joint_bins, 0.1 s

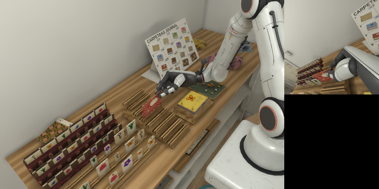R joints 40 42 119 66 84 -103, 561 -51 952, 12 93 -34, 99 -15 -7, 0, tips 21 54 177, 23 76 179, 9 62 106, -14 57 94, -30 56 85. Torso joints 583. Base. Camera 62 594 1634, 53 -55 -65, -74 -67 -3

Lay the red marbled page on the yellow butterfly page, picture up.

128 123 130 127 128 131 0 130 138 124 130 118 123 128 127 126 128 128 126 128 128 126 128 128 128 128
